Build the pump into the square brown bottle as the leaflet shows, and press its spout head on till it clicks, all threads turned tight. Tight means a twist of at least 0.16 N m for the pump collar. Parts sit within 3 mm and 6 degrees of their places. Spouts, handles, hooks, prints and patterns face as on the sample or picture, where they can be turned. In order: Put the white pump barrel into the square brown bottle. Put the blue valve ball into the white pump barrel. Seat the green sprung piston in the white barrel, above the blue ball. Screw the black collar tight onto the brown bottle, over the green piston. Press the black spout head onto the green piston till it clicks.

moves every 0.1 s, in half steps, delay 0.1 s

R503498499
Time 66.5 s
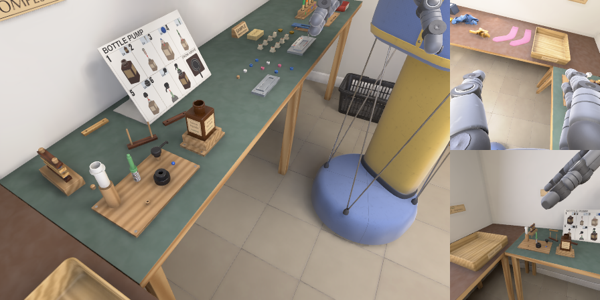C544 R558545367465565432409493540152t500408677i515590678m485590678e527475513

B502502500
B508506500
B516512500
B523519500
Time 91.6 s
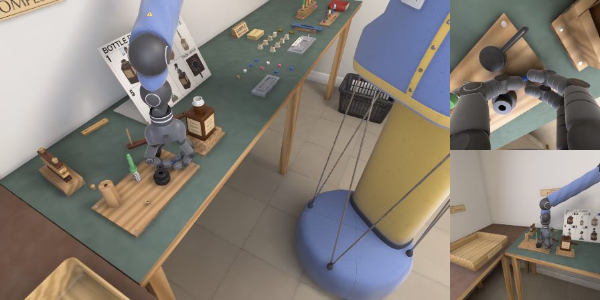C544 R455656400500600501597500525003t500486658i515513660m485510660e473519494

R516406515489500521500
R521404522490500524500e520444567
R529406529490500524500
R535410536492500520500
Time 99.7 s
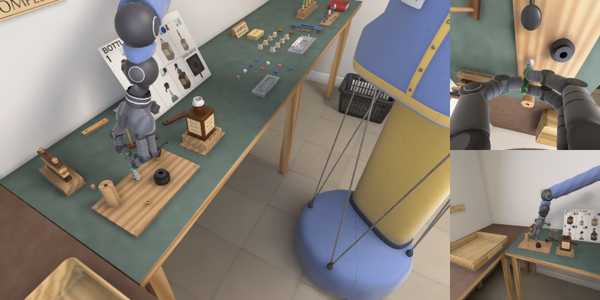C544 R429637389470594484581516443003t500486658i515509659m485513660e475516503

R521438517500502500500e509468525
R537436532500504500500e513464538
R551434545500506500500e516468550
R559434552500506500500e520468556
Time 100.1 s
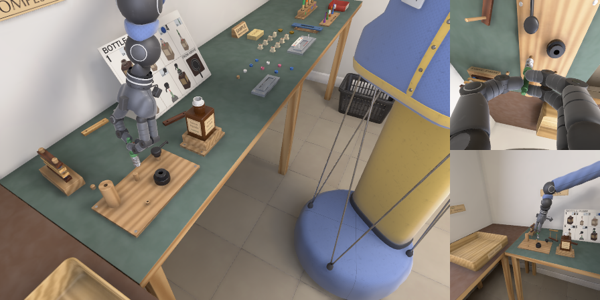C544 R433625393469594484580516442003t500486658i515509659m485513660e477508509

R562438555501504498500e523468559
R565438557503504499500
R566442555503506499500
R565444557501506498500
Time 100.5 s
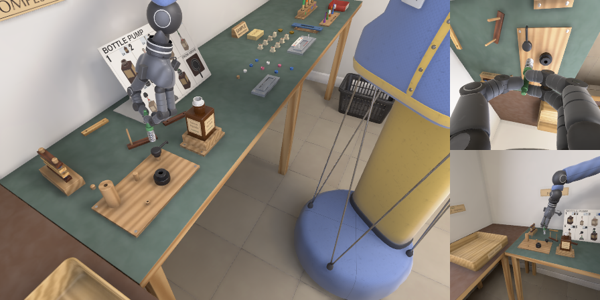C544 R444613404468594485578516439003t500486658i515509659m485513660e482501522

R566448560501506498500e531476562
R568448562e533474561
R570452561501504498500e535480562
R570458561502506496500e536482560
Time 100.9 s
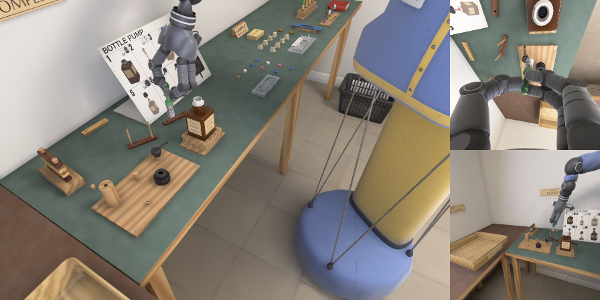C544 R459601418467593486575517436002t500486658i515509659m485513660e489495535

R567470558e539468553
R559482552503504499500e536468545
R540498534e520490530
R522510515501502498500e508508516
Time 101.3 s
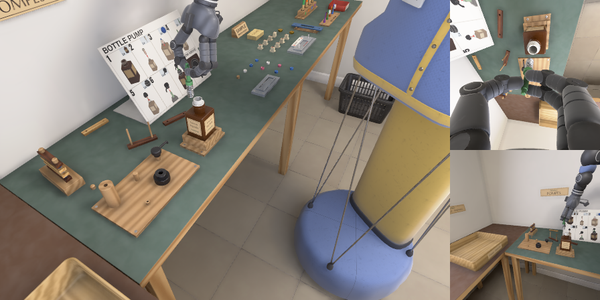C544 R472594431467594487573517433002t500486658i515509659m485513660e496488546

R509510504501502498500
hold
hold
hold
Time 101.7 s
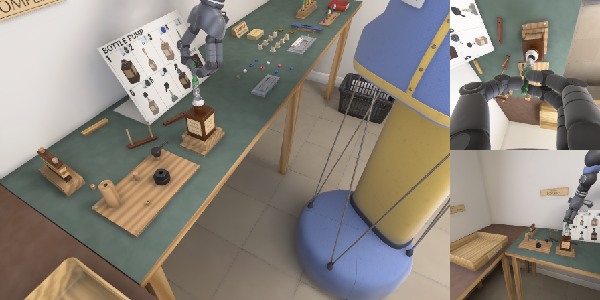C544 R475596434468594488572516433002t500486658i515509659m485513660e497489547

hold
R503506499498500499500
R504514502
R503522503497500501500
R504528502
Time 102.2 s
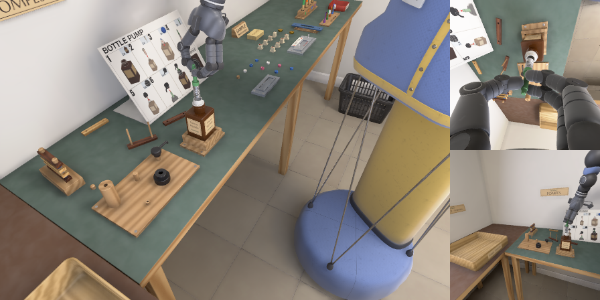C544 R475598434468594487572515432002t500486658i515509659m485513660e497490548

R503532499
R503536497
R503532497
R503522499
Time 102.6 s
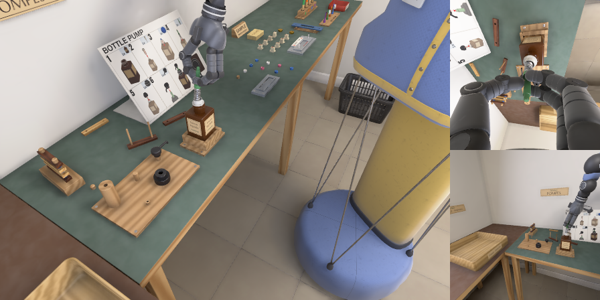C544 R475605434468594487572515432000t500487658i515509659m485510660e495495548

R503514499m500499500
hold
Rt500501500i500501502
R501498498500500500500
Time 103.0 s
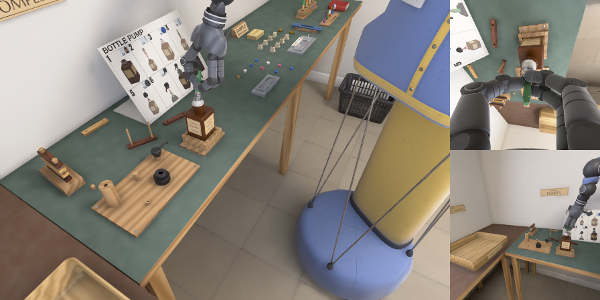C544 R475608434468594487572515432000t500488657i515508657m485510660e495497548

Ri500500502
Rm500498500
Rm500498499
hold
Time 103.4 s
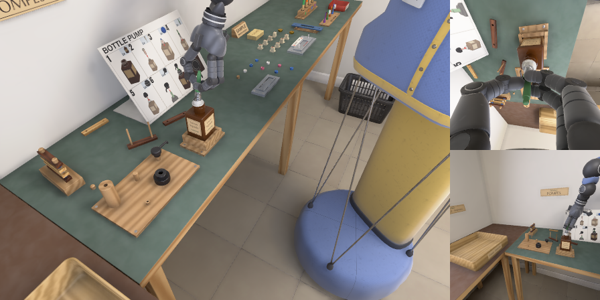C544 R475609434468594487572515432000t500488658i515507658m485510660e495497548

Rt500502499
R503496499
hold
hold
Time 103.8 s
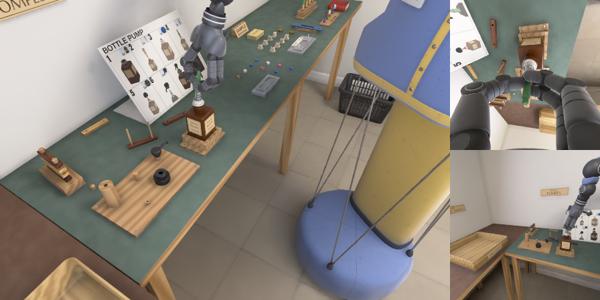C544 R475609434468594487572515432000t500488658i515507658m485509660e495497548

Ri500500501
R502498496500500500500
R500496496502500496500e501500503
R499498497503500493500e501496498
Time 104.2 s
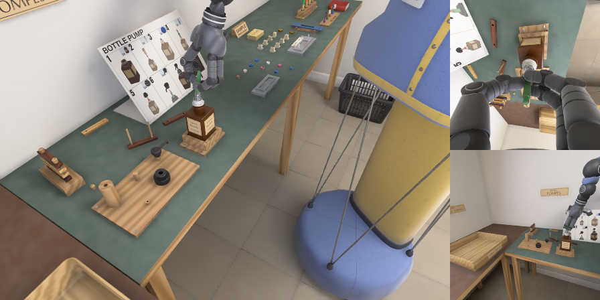C544 R475608434468594487572515432000t500488658i515507658m485509660e495497548

R497500497503500488500e501498498
R497502497503500488500
R496508498503500488500
R497512497505500489500
